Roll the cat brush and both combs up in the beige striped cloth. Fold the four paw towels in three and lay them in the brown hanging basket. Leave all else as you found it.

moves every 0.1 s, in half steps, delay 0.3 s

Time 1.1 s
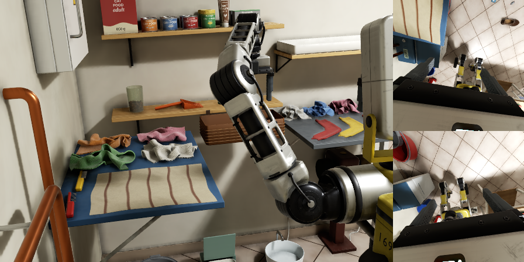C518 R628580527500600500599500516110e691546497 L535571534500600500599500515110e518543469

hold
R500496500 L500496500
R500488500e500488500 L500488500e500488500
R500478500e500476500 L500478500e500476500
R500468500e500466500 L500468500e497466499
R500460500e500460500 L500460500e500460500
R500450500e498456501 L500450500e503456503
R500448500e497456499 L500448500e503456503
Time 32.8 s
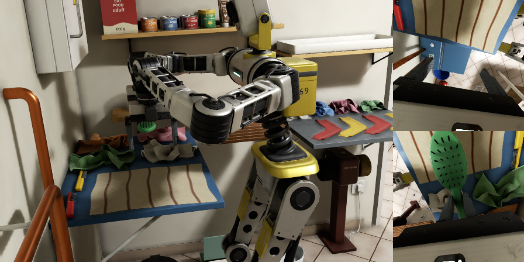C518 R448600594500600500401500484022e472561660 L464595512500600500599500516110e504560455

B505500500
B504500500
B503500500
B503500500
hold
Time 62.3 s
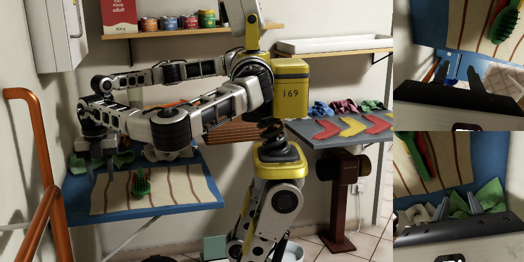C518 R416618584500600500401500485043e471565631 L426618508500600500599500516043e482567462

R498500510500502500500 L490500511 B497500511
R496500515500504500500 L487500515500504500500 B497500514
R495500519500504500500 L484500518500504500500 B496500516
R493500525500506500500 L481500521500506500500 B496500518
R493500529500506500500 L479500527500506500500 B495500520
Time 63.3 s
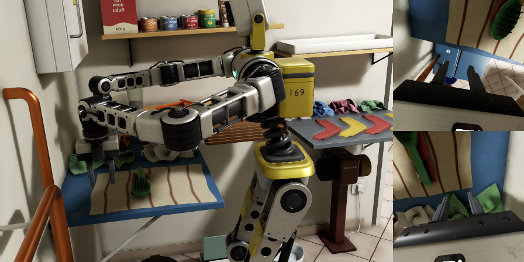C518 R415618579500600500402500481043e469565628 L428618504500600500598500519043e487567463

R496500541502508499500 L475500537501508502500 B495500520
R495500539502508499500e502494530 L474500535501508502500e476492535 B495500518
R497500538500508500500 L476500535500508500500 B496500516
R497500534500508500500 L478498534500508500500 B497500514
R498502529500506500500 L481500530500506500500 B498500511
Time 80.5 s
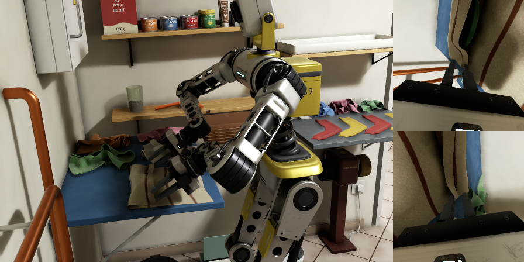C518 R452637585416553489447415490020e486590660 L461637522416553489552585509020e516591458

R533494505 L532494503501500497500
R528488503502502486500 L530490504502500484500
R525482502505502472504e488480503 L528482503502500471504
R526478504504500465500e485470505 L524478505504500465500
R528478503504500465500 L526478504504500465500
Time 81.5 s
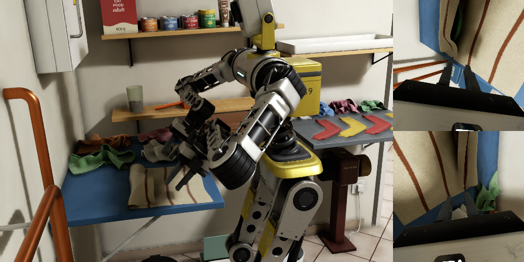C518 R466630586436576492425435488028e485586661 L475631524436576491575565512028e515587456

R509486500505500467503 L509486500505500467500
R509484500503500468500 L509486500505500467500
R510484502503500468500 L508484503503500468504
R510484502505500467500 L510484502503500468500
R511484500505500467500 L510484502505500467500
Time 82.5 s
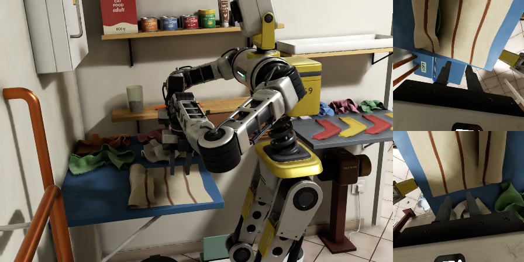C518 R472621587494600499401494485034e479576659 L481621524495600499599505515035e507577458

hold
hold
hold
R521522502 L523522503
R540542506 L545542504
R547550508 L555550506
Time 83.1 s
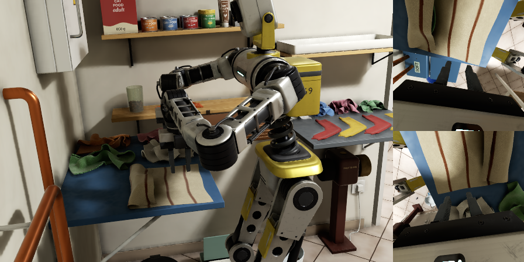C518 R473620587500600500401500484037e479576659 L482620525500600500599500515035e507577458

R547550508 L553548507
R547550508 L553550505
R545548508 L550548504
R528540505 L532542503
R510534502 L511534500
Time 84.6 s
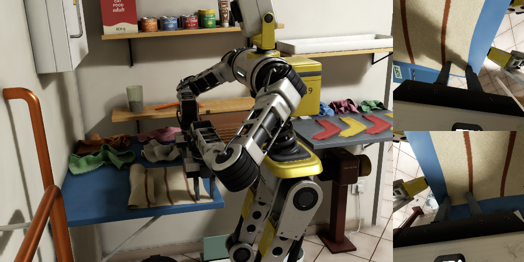C518 R488645590500600500401500484037e487588662 L499645527500600500599500515035e517589456

hold
hold
R497502499500500500497 L497502499500500500496
R496502500500500500490 L496502500500500500490
R493502499 L493502499
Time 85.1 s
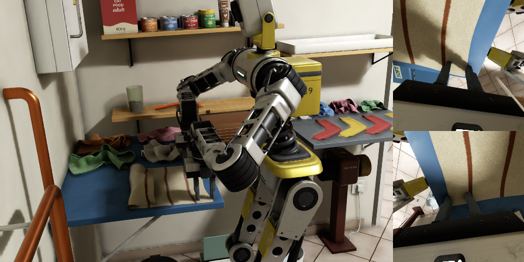C518 R488645590500600500401500484034e487588662 L499645527500600500599500515035e517589456

R493502499500500500497 L493502499500498500496
R493502499 L493502499
R494502501500500500495e495494498 L493502499500500500495
R493502499 L493502499e494494501
R493502499500500500495 L493502499500500500495
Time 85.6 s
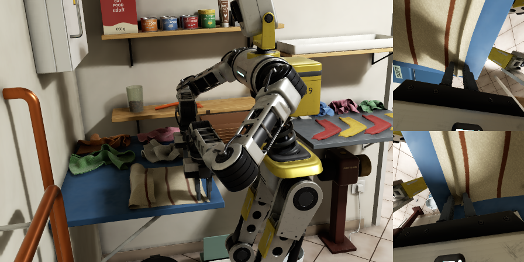C518 R487645590500600500401500484021e487588662 L498645527500600500599500516021e517589456

R494502501 L493502499
R494502501500500500497 L495502498500500500496
R494502501 L493502499
R493502499500500500495 L493502499500500500495
hold
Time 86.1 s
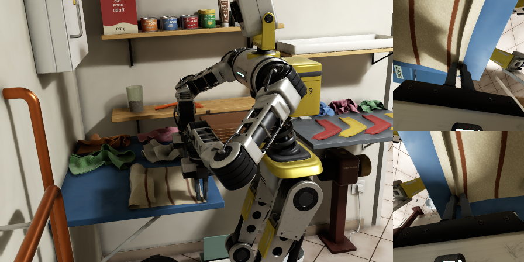C518 R486645590500600500401500484007e486587662 L496645526500600501599500516005e516588456

R496502500 L495502498
hold
hold
hold
R498478501 L493480499
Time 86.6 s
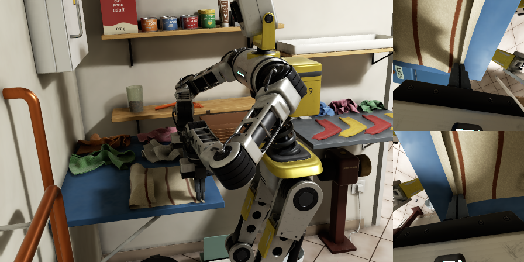C518 R485645589500600500401500484002e486587662 L495645526500600501599500515002e515588456

R496454500 L488456499
R488442497 L481442497
R479442498 L477440497
R474442496 L474442496
R472444497 L474446496
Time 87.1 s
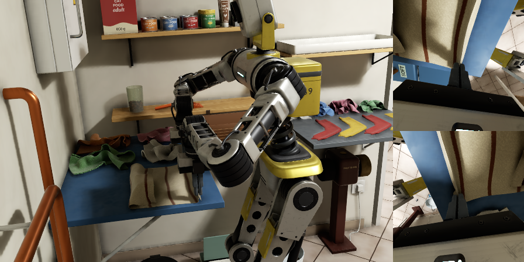C518 R484638589500600500401500484002e485585662 L494639526500600501599500515002e514586456

R470454496 L470454496
R467464495 L465462496
R467468495 L465468496
R465468496 L467468495
R465468496 L465468496
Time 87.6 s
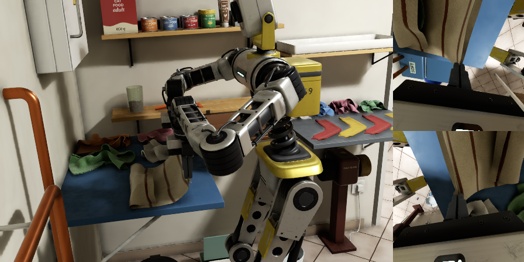C518 R476623588500600500401500484002e480577660 L485623525500600501599500515002e509579457

R465470496 L465470496
R461476495502500499500 L461476495499500498500
R456484495501500497500 L456484495498500496500
R454488494500500496500 L454488494500500496500
R454488494500500496500 L456488493501500497500
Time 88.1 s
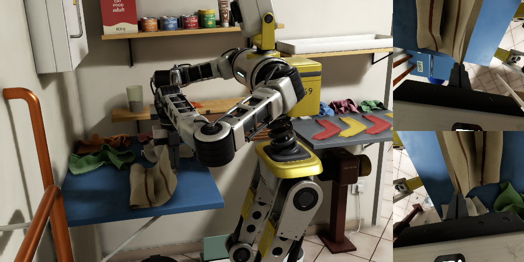C518 R467616587500600500401500484002e477574658 L477616524500600501599500515002e506575458

R456486493501500497500 L456486493501500497500e484474509
R456488493501500497500 L454488494500500496500e484466507
R456498493502500495500 L456498493499500494500e480474515
R456508495501500493500 L458508494501500493500e484494518
R458512494501500493500 L458510494501498493500
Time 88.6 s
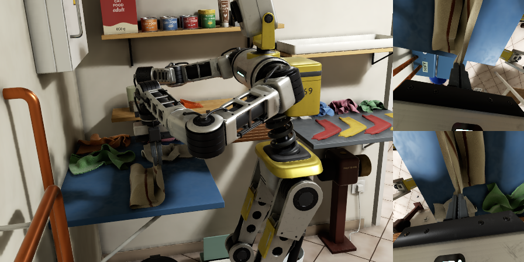C518 R455612585504600501401504484002e474571653 L464612522504600501599496515002e501571462

R458512494501500493500 L458512494501500493500
R458510494501500493500 L458512494501500493500
R458512494499500494500 L458512494501500493500
R461520495500500496500 L463518495500500496500
R466526497502500495500 L467526495500500496500
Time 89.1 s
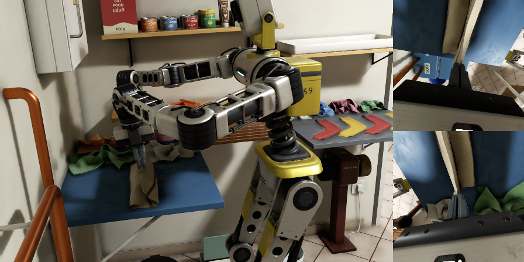C518 R443614584512599502402512484002e471570646 L453614520512599502598488515002e496568467

R468530497502500495500 L467532495500500496500
R467532495500500496500 L467532495500500496500
R468532497499500494500 L467532495499500494500
R468532497501500493500 L467530495499500494500
R472532495502500495500 L472532497502500495500
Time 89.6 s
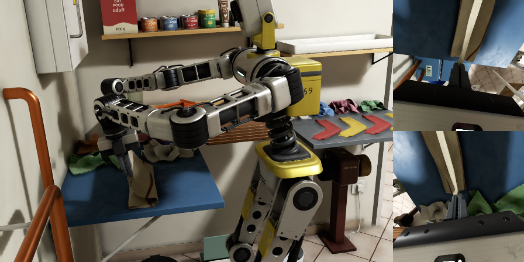C518 R433620582517598503403518485002e469571638 L443620519517598502597483515002e492570474

R474534496502500495500 L477536497502500495500
R477536497500500496500 L477536497499500494500
R478538499500500496500 L477538497499500494500
R482544499 L481544497
R486548498 L486548498
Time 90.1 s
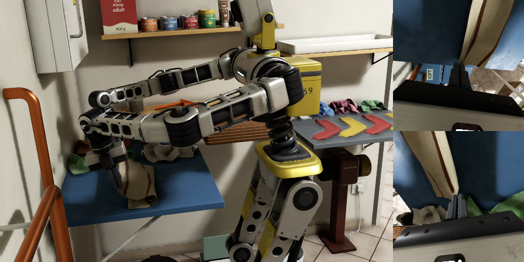C518 R425630581524597503404524485002e467574625 L435630518524597503596476515002e487572486

R493532499502500499500 L492532497
hold
hold
hold
R498500501
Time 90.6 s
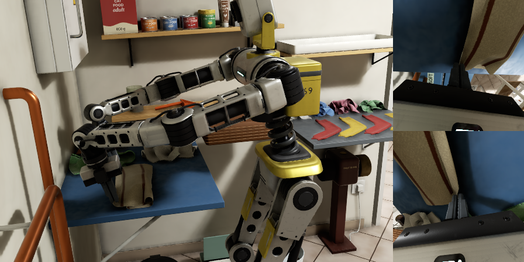C518 R422639581526597504405526485002e468576618 L431639518526597503596474515002e485575494

L497500499
R491502500498500505500 L490500498500500504500
R482502499498500510500 L483502497500500509500
R479502498499500512500 L481502495499500512500
R479502498499500512500 L480502494499500512500
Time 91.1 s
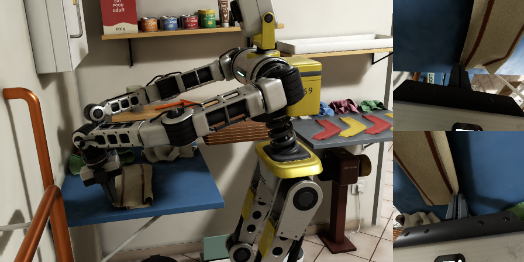C518 R421639581524597503404524485002e468576618 L431639517524597503596476515002e485575494

R482502499500500509500 L482502495498500510500
R485504500501500506500 L483504497499500507500
R485504500501500506500 L486504498498500505500
R485504500499500507500 L486504498498500505500
R487502499499500507500 L486502498499500507500
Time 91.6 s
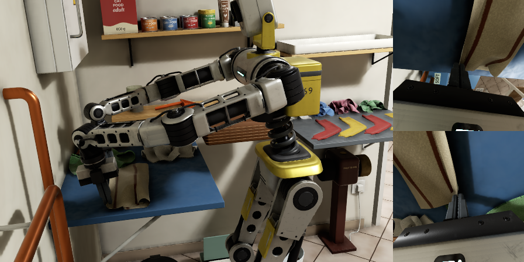C518 R417640580516599502403516485002e468576618 L426640517516599502598484515002e486575493

R488502499501500506500 L488502497499500507500
R493502499
hold
R498500501 L499502498
hold
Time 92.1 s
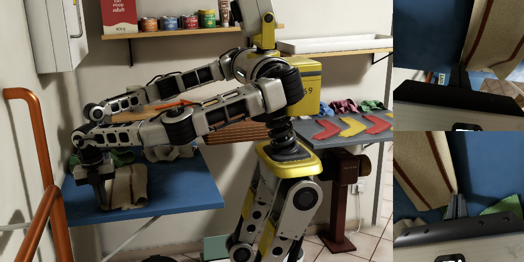C518 R413640580511599502402511485002e468576617 L422640516510599502598490515002e485575494

hold
hold
R498502501500500504510 L497500499499500503510
R497504499499500507511 L496502500499500507511
R497504499498500510500 L496504500498500510500
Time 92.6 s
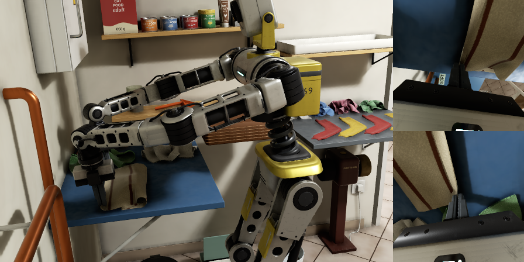C518 R413640580511599502402511485002e468576616 L422641516510599502598490515002e485575495

R496502500498500510507e498498525 L494504501500500509507
R496502500498500510500 L494502501500500509500e503498483
R495502498499500507503 L494502501500500509504
R492502497500500504500 L491498500
R486498498501500502504 L486498498499500503503
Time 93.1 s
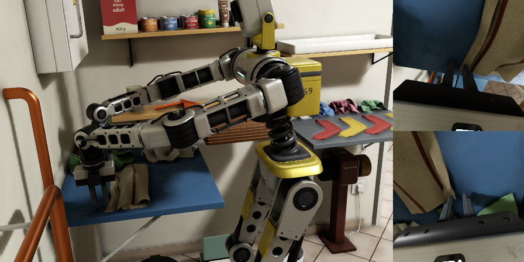C518 R412641580503600501401503485020e468576621 L421641516504600501599496515020e486576491

R484496498 L484498498
R486496498500500500503 L484498498500500500503
R486498498 L484496498
R486494498500500500510 L487492499500500500510
R493478499 L496478500
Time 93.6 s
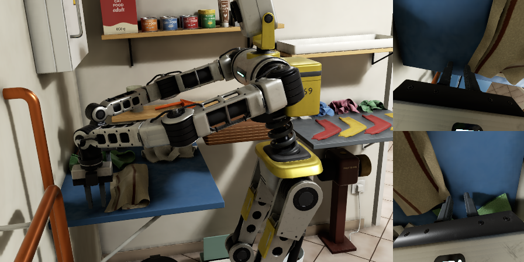C518 R409641579500600500401500485030e468575620 L418641515500600500599500515030e486575492

R503460501500500500510 L503460501500500500510
R505452502 L506452499
R512452501500500500520 L512452501500500500520
R533452501 L531452515
R557452501500500500520 L555454526500500500520e517486440
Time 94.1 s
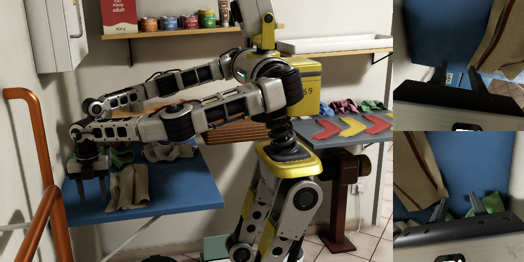C518 R407635579500600500401500485050e467573618 L416635515500600500599500515050e485572494

R571454503 L568454531
R573456503499500498520e507486560 L568454531500500500520
R572456501499500498500e507484551 L567454532
R569458502 L563458529501498497500
R544474500 L541474519
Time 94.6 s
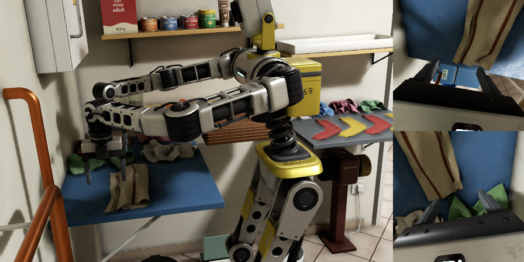C518 R420622580499600500401499485104e467570632 L428622521499600500599501515104e488568481

R515492500
hold
hold
R516524486 L511524530507502501500
R531550471 L523550558516502502500
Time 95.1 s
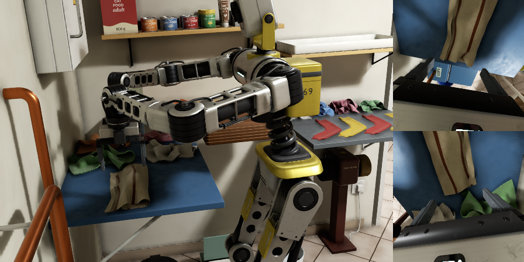C518 R431615580500600500401500485110e469568641 L439615525500600500599500516110e491567475

R537562466 L527562567519500503500
R535558469 L523556562519500503500
R522550481 L515548539512500501500
R508540492 L505540515
R500536500 L501536502
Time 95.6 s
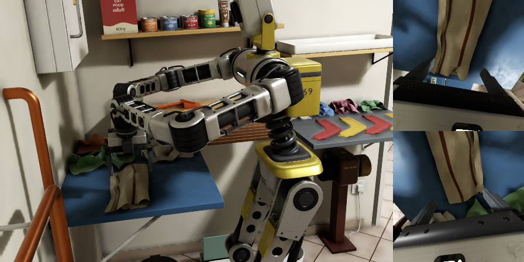C518 R438627574500600500401500485110e469574638 L444626538498599512599500515110e492575477

R500534500 L499534498
R500534500 L499534498
R498534501 L500534500e502508504
R500534500 L500534500
R500532500 L500532500
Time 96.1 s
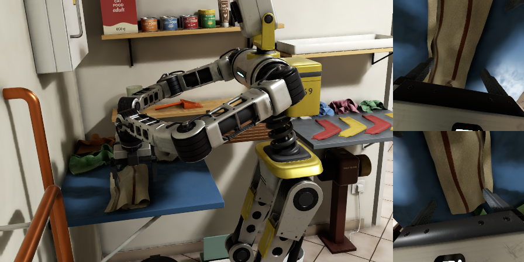C518 R439636573500600500401500485110e470578638 L444636540498599514599500515110e493579478

R500520500 L500520500
L500506500
hold
hold
hold
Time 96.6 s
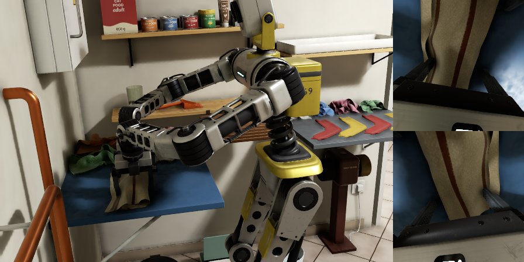C518 R439643573500600500401500485110e471582637 L444643540498599514599500515110e493582479

hold
R500500500500500500497 L500500500500500500497
hold
R500500500500500500497 L500500500500500500497
hold
R500500500500500500497 L500500500500500500497
hold
R500500500500500500497 L500500500500500500497
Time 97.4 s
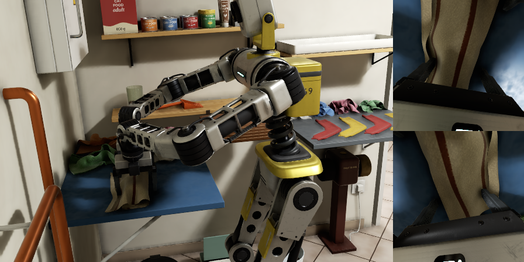C518 R439643573500600500401500485104e471582637 L444643540498599514599500515104e493582478

hold
R500500500500500500497 L500500500500500500497
hold
R500500500500500500497 L500500500500500500497
hold
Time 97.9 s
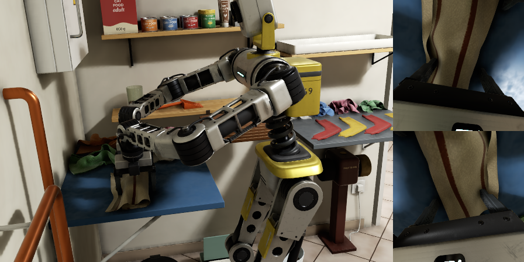C518 R439643573500600500401500485095e471582637 L444643540498599514599500515095e493582478

R500500500500500500497 L500500500500500500497
hold
R500500500500500500497 L500500500500500500497
hold
R500500500500500500497 L500500500500500500497
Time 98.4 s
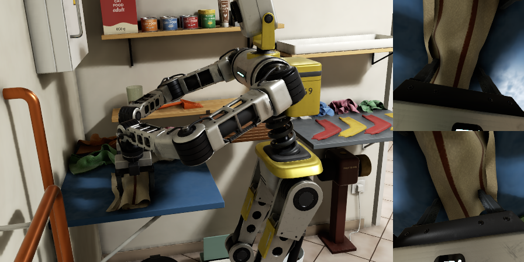C518 R439643573500600500401500485089e471582637 L444643540498599514599500515089e493582478

hold
R500500500500500500497 L500500500500500500497
hold
R500500500500500500497 L500500500500500500497
hold
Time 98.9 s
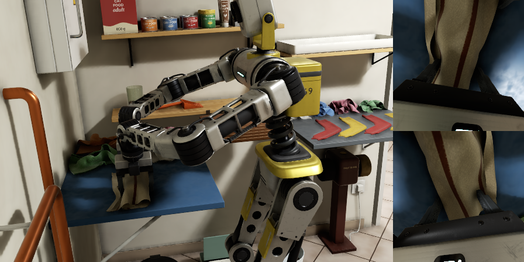C518 R439643573500600500401500485083e471582637 L444643540498599514599500515083e493582478

R500500500500500500497 L500500500500500500497
hold
R500500500500500500497 L500500500500500500497
hold
R500500500500500500497 L500500500500500500497
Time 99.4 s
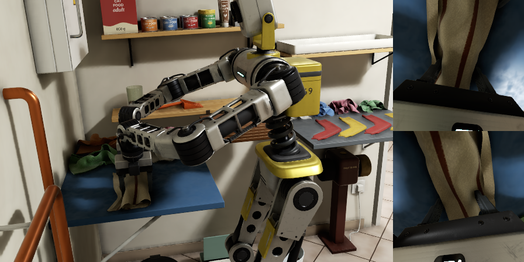C518 R439643573500600500401500485074e471582637 L444643540498599514599500515074e493582478

hold
R500500500500500500497 L500500500500500500497
hold
R500500500500500500497 L500500500500500500497
hold
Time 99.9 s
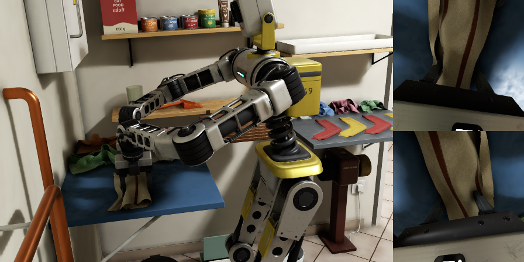C518 R439643573500600500401500485068e471582637 L445643540498599514599500515068e493582478

R500500500500500500497
hold
R500500500500500500497
hold
R500500500500500500497
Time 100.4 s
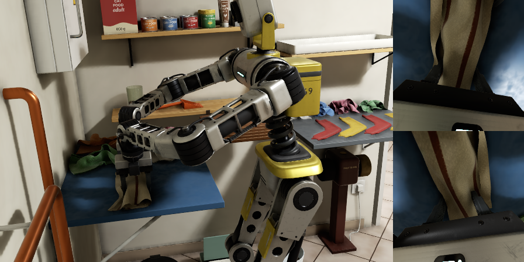C518 R439643573500600500401500485060e471582637 L445643540498599514599500515064e493582478

hold
hold
hold
hold
hold
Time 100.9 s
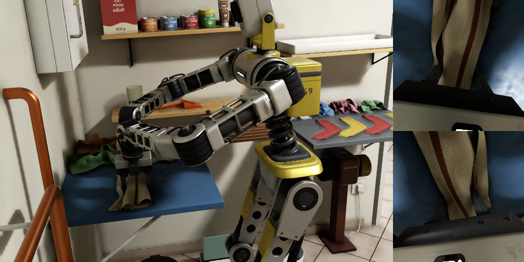C518 R439643573500600500401500484056e471582637 L445643540498599514599500515064e493582478

hold
hold
R500500500500500500497
hold
hold
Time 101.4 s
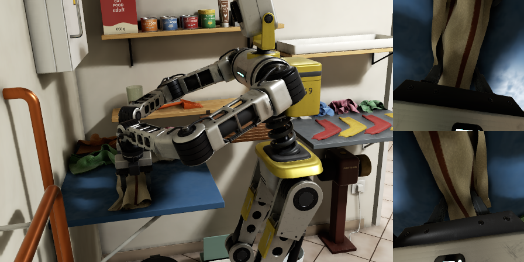C518 R439643573500600500401500484055e471582637 L445643540498599514599500515064e493582478

hold
hold
hold
hold
hold
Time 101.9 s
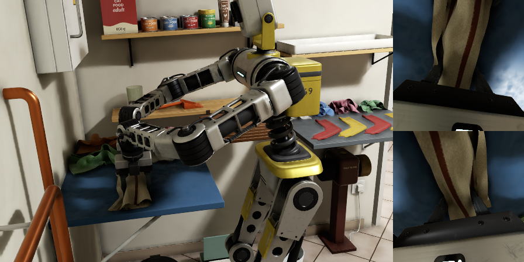C518 R439643573500600500401500484055e471582637 L445643540498599514599500515064e493582478

hold
hold
hold
hold
hold
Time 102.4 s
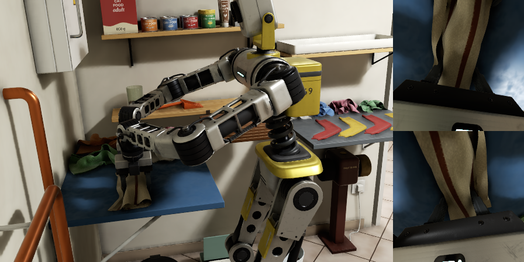C518 R439643573500600500401500484055e471582637 L445643540498599514599500515064e493582478

hold
hold
hold
hold
hold
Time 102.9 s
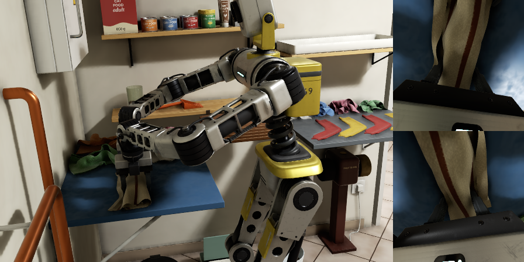C518 R439643573500600500401500484055e471582637 L445643540498599514599500515064e493582478

hold
hold
hold
hold
hold
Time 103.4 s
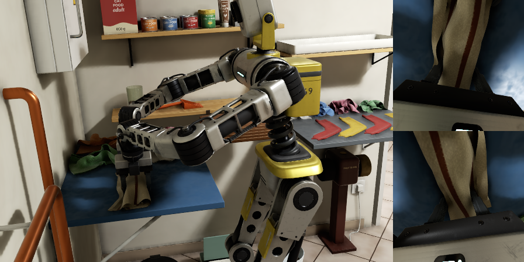C518 R439643573500600500401500484055e471582637 L445643540498599514599500515064e493582478

hold
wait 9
R498492501 L498494501
R497486499 L497486499
R497482499 L497482499
R497482499 L497480499
